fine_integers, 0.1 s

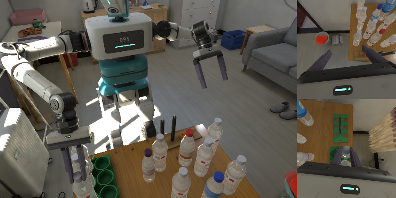R 644 -308 911, 51 -6 -86, -11 -99 0, 29. L 432 362 1009, 57 10 -82, 17 -98 0, 128. Base. Camera 1029 -178 1496, -74 25 -62, 33 94 -2
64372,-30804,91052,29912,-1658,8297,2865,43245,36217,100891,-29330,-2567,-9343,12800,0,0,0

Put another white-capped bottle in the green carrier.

64351,-30708,91051,29916,-1655,8298,5565,43212,36222,100915,-29329,-2567,-9345,12800,2,0,0
